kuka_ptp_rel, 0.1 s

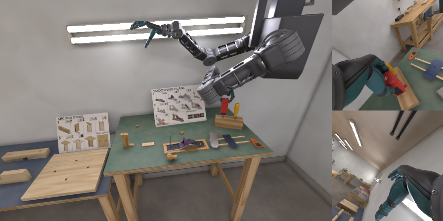R joints 67 -2 -43 78 1 -45 37, 720 127 648, 75 35 -57, 52 24 82, 96, tips 15 -12 123, 21 106 124, 4 106 125, -13 107 122. L joints 54 9 -89 105 91 -91 -81, 198 -64 210, 0 4 -100, 100 4 0, 37, tips 15 -19 124, 23 -71 125, 5 -71 125, -10 -43 56. Torso joints 597. Base. Camera 285 990 680, 29 -83 -47, -95 -30 -5

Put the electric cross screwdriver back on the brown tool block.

L: GRIP(40.7)
L: SET_thumb({thumb_x -0.1, thumb_y 2.7, thumb_z 0.1})
L: SET_index({index_x 0.3, index_y -2.1, index_z 0.1})
L: SET_middle({middle_x 0.1, middle_y -2.1, middle_z 0.1})
